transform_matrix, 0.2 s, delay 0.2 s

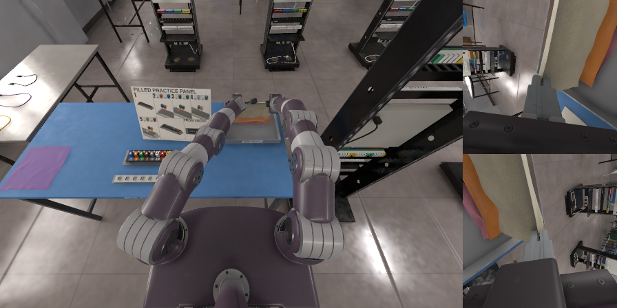R 769 -225 158, 76 1 -65, 65 0 76, 2. L 764 -28 164, 77 1 -64, -64 0 -77, 2. Base. Camera 13 -1 846, 52 0 -86, 0 -100 0
right matrix: -0.007 0.652 0.758 0.769 1.000 0.000 0.010 -0.225 0.006 0.758 -0.652 0.158; gripper: 0.002
left matrix: 0.004 -0.637 0.771 0.764 -1.000 0.001 0.006 -0.028 -0.005 -0.771 -0.637 0.164; gripper: 0.002
base: 0.000 0.000 0.000

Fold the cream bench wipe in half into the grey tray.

right matrix: -0.005 0.652 0.758 0.769 1.000 0.000 0.007 -0.225 0.005 0.758 -0.652 0.158; gripper: 0.001
left matrix: 0.006 -0.635 0.772 0.764 -1.000 0.001 0.008 -0.027 -0.006 -0.772 -0.635 0.164; gripper: 0.001
